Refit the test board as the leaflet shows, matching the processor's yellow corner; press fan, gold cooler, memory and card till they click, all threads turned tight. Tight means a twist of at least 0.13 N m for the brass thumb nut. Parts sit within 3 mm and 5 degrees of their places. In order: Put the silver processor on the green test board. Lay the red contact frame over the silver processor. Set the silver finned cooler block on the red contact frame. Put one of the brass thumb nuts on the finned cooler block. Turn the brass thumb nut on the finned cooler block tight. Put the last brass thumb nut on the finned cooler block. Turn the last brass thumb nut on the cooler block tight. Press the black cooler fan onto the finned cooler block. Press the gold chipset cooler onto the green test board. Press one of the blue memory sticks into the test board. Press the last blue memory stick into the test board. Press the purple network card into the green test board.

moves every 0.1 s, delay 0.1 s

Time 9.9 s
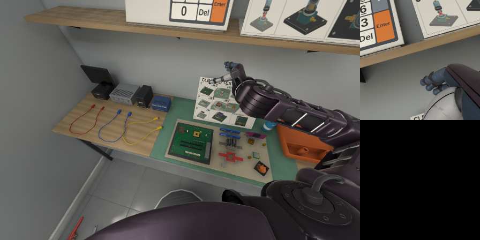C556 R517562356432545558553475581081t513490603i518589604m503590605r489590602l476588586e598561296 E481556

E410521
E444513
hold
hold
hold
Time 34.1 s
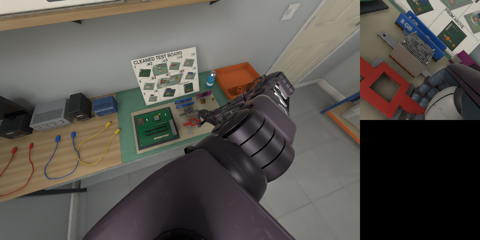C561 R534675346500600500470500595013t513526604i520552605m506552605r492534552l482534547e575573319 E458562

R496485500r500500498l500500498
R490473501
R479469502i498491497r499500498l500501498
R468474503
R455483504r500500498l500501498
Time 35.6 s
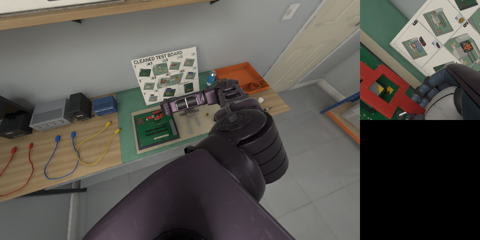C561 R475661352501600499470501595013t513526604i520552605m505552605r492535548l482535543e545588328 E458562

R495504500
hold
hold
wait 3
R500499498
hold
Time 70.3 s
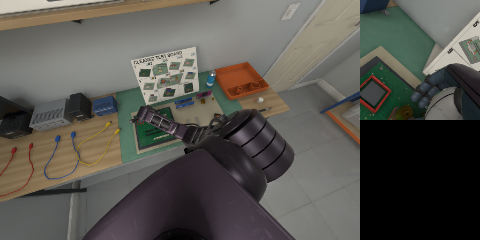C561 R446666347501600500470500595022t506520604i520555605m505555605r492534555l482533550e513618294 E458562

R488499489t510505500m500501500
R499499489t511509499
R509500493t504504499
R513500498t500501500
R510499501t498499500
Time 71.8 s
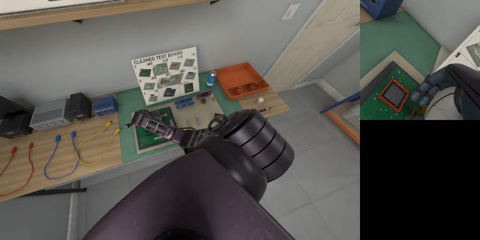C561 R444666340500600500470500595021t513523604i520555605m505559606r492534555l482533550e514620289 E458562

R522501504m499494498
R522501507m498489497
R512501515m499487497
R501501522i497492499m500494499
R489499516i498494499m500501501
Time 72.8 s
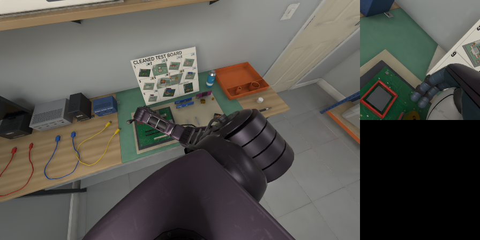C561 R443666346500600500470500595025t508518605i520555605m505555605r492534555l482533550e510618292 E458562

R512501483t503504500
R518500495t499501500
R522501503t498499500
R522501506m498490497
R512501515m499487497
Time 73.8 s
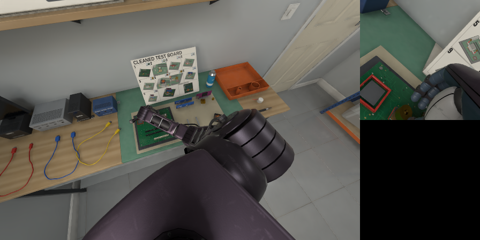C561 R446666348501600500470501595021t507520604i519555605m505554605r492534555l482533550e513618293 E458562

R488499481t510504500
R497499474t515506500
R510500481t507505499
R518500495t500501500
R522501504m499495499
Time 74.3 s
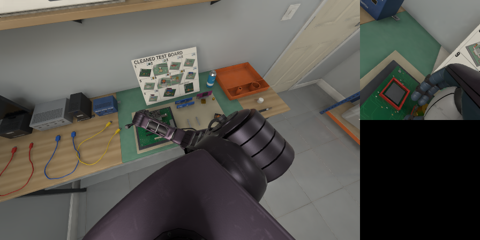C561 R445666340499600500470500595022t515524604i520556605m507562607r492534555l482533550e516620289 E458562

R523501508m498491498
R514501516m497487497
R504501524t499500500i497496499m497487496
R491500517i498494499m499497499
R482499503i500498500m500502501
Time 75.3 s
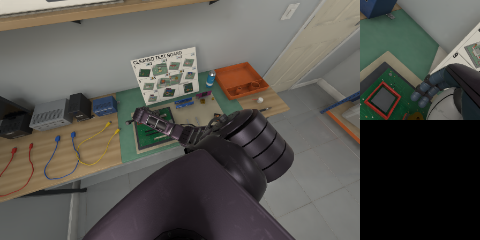C561 R443666345500600500470500595022t511521605i520555605m505556605r492534555l482533550e512618292 E458562

R513503499500497500500t501502500
R510502502500481500500t498499500
R504501500500464500500t497498500
R501499499500454500500t498499500
R499499499500452500500
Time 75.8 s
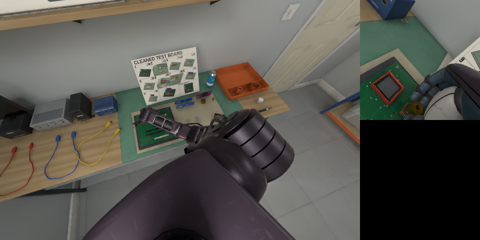C561 R447667344500600500448500585019t514523604i520555605m505556605r492534555l482533550e521618296 E458562

R499500499499452500500
R500499500499455501500
R501498501500471501500
R500498500500487501500
hold
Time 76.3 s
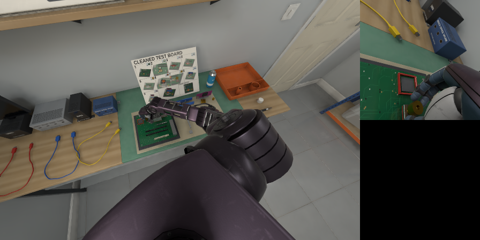C562 R447667344500600501403500526020t513523604i520555605m505556605r492534555l482533550e529607313 E458562

hold
hold
R500500500t500505500i500495500m500495500
hold
R500500500i500495500m500495500
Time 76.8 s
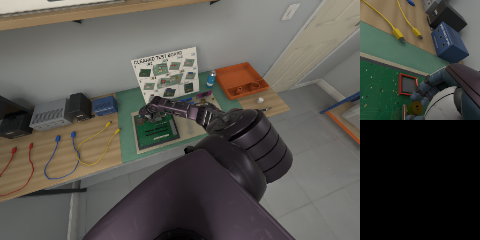C561 R447667344500600500403500525014t513526604i520552606m505553606r492534555l482533550e529607314 E458562

R500500499500502500500t500504500i500499500m500497500
R500500499500508500500t500505499i499497499m500497499
R500500499500514500500t501511496i498494497m500495497r500500498l500500498
R500500499500518500500t502516494i498491497m500493496
R499500499500520500500r500500497
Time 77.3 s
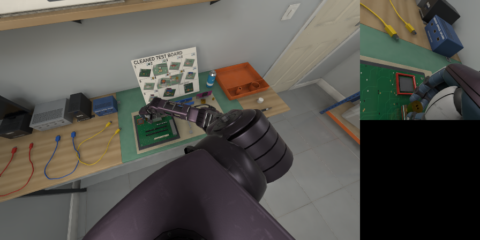C561 R447667344500600499409500541010t512529604i520551605m505551605r492534554l482533549e529610310 E458562

R499499499501520500500i498490497m500492497l501500498
R500499499501520500500i498491497r500500498
R500500500500519500500t505515495r500500498l501500498
R500500500500520500500e492508486
R500499500501520499500t507515495r500500498l500500498
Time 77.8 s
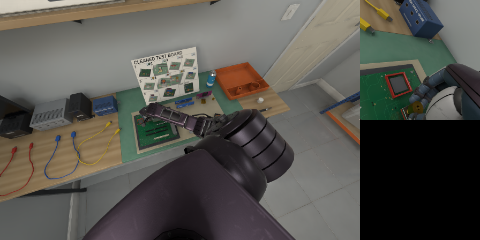C561 R447667344499600499428500569009t509529604i520550605m506551605r492533551l483533546e526615302 E458562

R500499499501520499500
R499500498500520500500
R499500498500518500500t508515495r500501498l500501499
R499499498500511500500
hold
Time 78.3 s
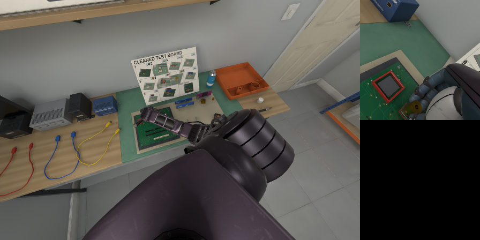C561 R447667344500600500451500587008t509529604i520550605m505549605r492534549l482533544e521618296 E458562

R499500498500501500500t510515494m499495497r500501499l500501499
hold
hold
R498499498500508500500t511519492i497487495m500493497r499501499l500501499
R498499499500515500500t511520492
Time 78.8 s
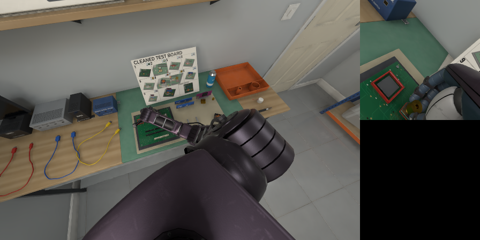C561 R447667344500600500454500589008t509530603i520551605m504549604r492535547l482535543e520618295 E458562

R498499498500519500500
R498499498501520499500t512520492r500501500
R498499499500520499500
R497499499500519500500
R498499499500513500500
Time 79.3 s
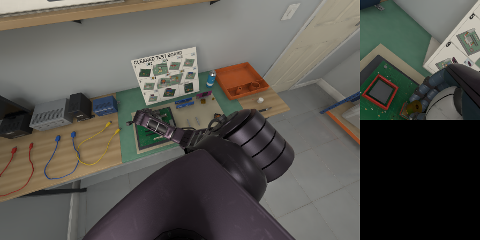C561 R447667344500600500488500599007t509530603i520551605m505548604r491536547l482535543e510619289 E458562

Rt514521491i498486495
hold
hold
R497499499
R497499499500504500500t515524489i495484493m500492496
R497499499500511500500t515524488
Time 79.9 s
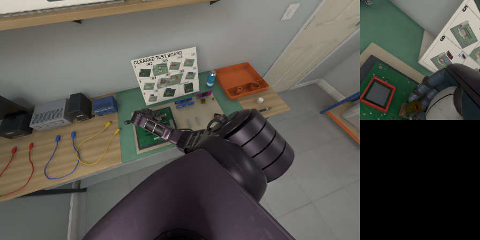C561 R447667344500600500493500600006t509530603i522550605m505548604r491536547l482535543e508619288 E458562

R496499499500517500500
R496499499501520500500t516525488
R496499500501521500500
R496499501500520500500e473493491
R497499501500516500500e476493489
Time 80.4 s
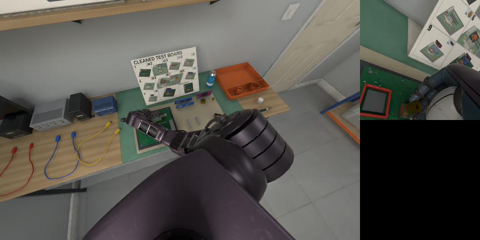C561 R447667344500600500520500598007t509530603i520550606m505548604r491536547l482535543e501617286 E458562

R497499500
hold
hold
R497497500t513519492i497487495m500494497
R497494500t505507498i499496498m500498499e495499496
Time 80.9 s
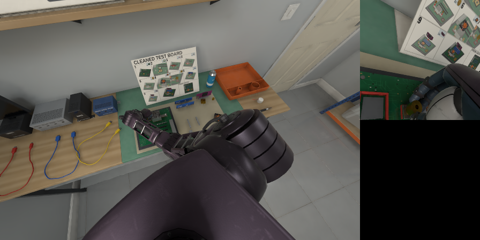C561 R447667344500600500533500595006t508530603i520550605m505548604r491536547l482535543e495616284 E458562

R497492500t500499500i500501500m500501500e493499493
R497490500t500497500i500503500m500503500e493498493
R497491500t501495500i500505500m500504500
Rt504495500i500505500m500506499r500499504l500499503
Rt504496501i500503500m500505500r500499503
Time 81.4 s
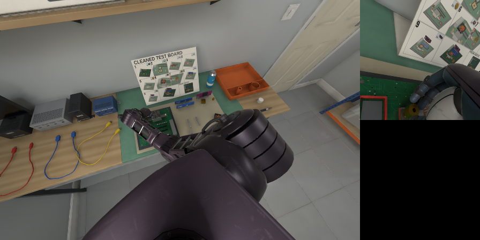C561 R446664344500600500533500594015t508526603i520554605m505552605r491536547l482535543e494615281 E458562

Rt504498501m500503500r500498505l501498505
Rr500500503l500500503
Rr500501503
Rr500500502l500500501
R500497499l500500501
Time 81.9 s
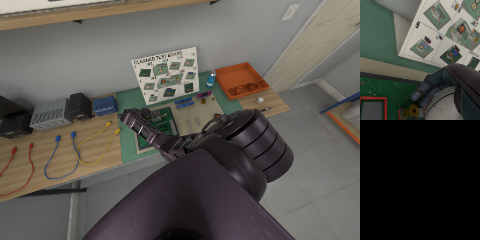C561 R446664344500600500533500594021t512523605i520556605m505556605r492535553l481534548e494615281 E458562

R500491499e500491500
R500483499r500500501l500500501e500482500
R500477499r500500501e500477500
R500478499e500478500
R500484499r500499501l501499501e500484500
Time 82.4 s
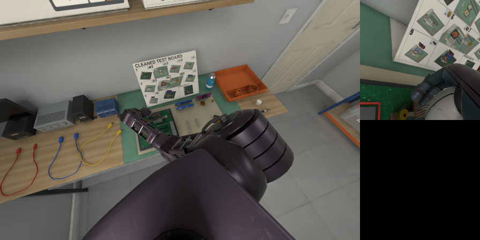C561 R447664344500600500533500594021t512523605i520556605m505556605r492535555l481534549e494616281 E458562

Re500492500
hold
hold
hold
R505499501503501503500t501498500i500502500m500502500
R511499503506501506500e521510497
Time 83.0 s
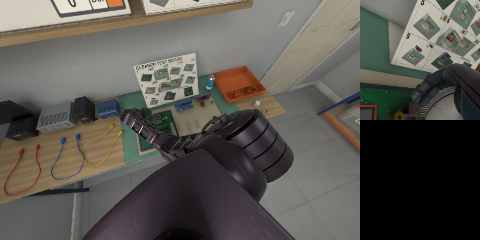C561 R447664344500600500533500594021t512523605i520556605m505556605r492534556l482533550e494615281 E458562

R523499506512501511500e541516497
R533499509517501514500t500499500e555518495
R545500512520501514500e563516493
R552499516521502512500e563511494
R557499519520503508500e563504502
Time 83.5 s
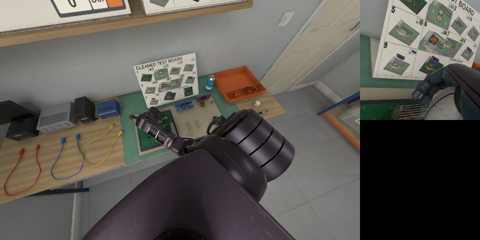C561 R462664350481595526537483591025t513521605i520558606m505558605r492534556l482533550e521623278 E458562

R559499521517503503500e557498505
R558499521512503498500e543496501
R559498522507504495500
R559497523504505493500
R559497524503505492500
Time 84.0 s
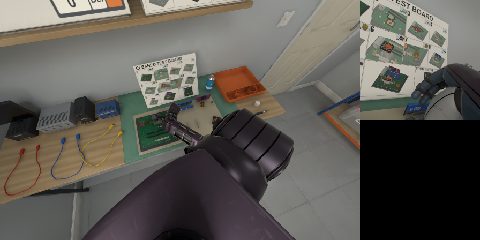C561 R492663362482587547542463583025t513520605i520558606m505558605r492534556l482533550e543622279 E458562

R559498523502504492500
R558498523501504492500e530488512
R558498524501504492500e529486513
R558497524500504493500e527485514
R558497524494504494500e527482517
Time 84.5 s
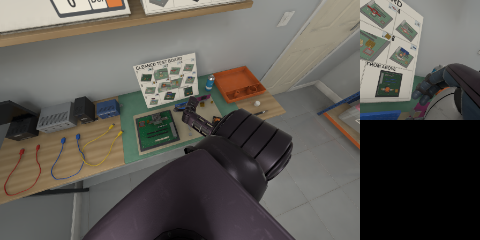C561 R522662374498587550542456579025t513520605i520558606m505558605r492534556l482533550e558615285 E458562

R559496525488504494500e528476524
R557497525482504496500e528470531
R555497524478503499500
R546497521475502502500
R537496518475501504500
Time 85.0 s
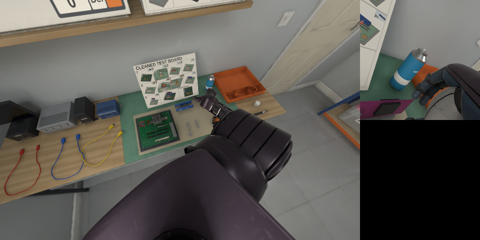C561 R549662385505596529544472585025t513520605i520558606m505558605r492534556l482533550e569604296 E458562

R525496512480501504500
R515497507487501503500
hold
hold
hold
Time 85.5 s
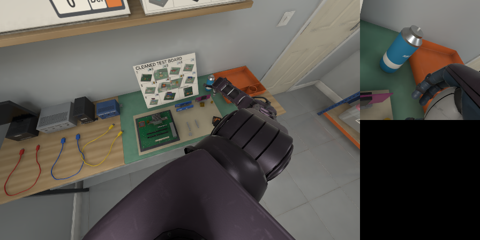C561 R561661390500600500546500589025t513520605i520558606m505558605r492534556l482533550e571593308 E458562

hold
hold
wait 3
R499501499
R499508499e500507502
R499517500e500516502
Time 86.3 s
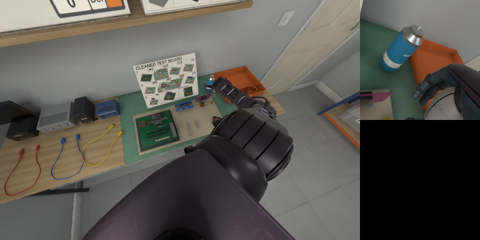C561 R561661390500600500546500589025t513520605i520558606m505558605r492534556l482533550e571593308 E458562

R499524500e499523501
R499526500e497525501
R499524499e498524500
R499521499e499523500
R499516499e502519500
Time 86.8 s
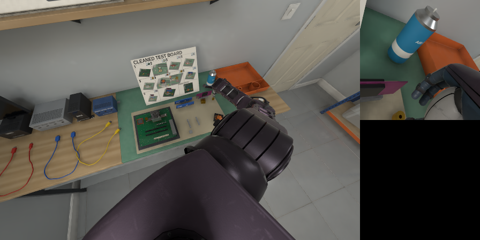C561 R561662390500600500546500589025t513520605i520558606m505558605r492534556l482533550e571594308 E458562

Re503512501
hold
hold
hold
hold
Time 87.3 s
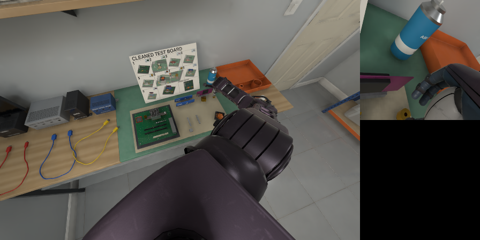C561 R561660390500600500546500589025t513520605i520558606m505558605r492534556l482533550e572593308 E458562

hold
R500509499
R500517499
R500519499
R500515499500500500500
R499509499
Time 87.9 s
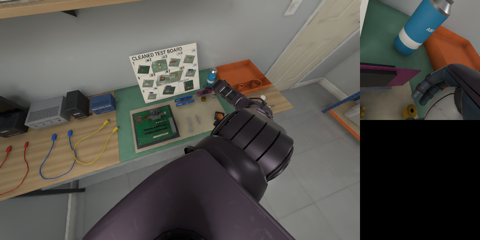C561 R562666390500600500546500589025t513520605i520558606m505558605r492534556l482533550e568596308 E458562

hold
R499500499
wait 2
Rt500505500i500494500m500496500
hold
Rt500505500i500494500m500496500
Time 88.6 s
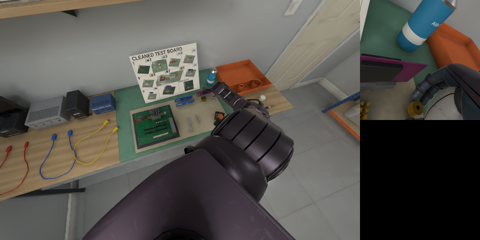C561 R561668390500600500546500589024t513521605i520557606m505558605r492534556l482533550e567597308 E458562

Rt500505500i500494500m500496500
Rt500504500i500494500m500496500
Rt499500500i499498500m500496501
Rt500500499m500495500
Rt501506498i499495498m500499499
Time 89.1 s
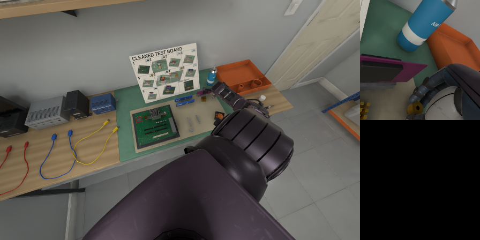C561 R561668390500600500546500589013t512525605i520550606m505551606r492534556l482533550e567597309 E458562

Rt502514496i499492497m500497497r500500498l500500498
Rt502517495i499491497m500497497
R499497499t501515496m500495498r500500497l501500498
R499493499l501500498
R496483498500499500500t502513496m500494498r500500498
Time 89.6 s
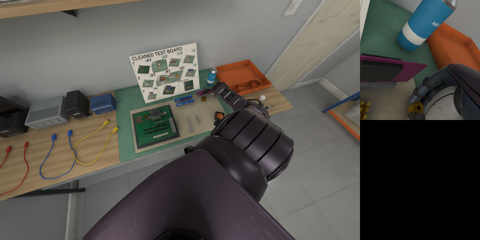C561 R561668390500600500546500589010t512528604i521549606m505552605r492534553l482533548e567597308 E458562

R490471495500497500500m500493497r500500498l500500498
R480467491500495500500t503514496r500500498l500500498
R468474485500492500500t504516495i498491497m499492496r500500498
R456485480500489500500t504517494m499491496r500500498l500500498
R445493476500486500500t504518493i497490496r500500498l500501498
